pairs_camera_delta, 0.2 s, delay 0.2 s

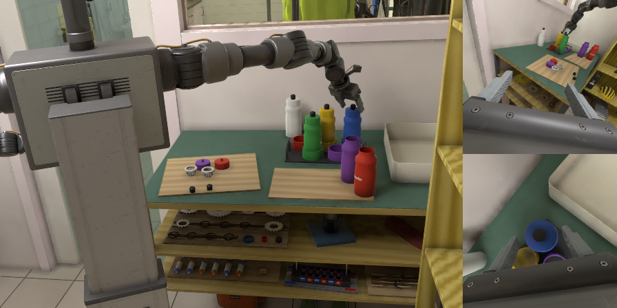R 470 -185 1877, 46 60 65, 65 28 -71, 77. L -574 -46 1716, 89 -8 44, 44 35 -83, 96. Base. Camera 830, -7 -91 -41

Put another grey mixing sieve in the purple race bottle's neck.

R: position x=-74 y=-33 z=-14 rotation rx=-2.0 ry=-0.3 rz=+2.5 grip=-14 | L: position x=+0 y=+0 z=-1 | base forward=+0 left=+0 turn_left=+0.0
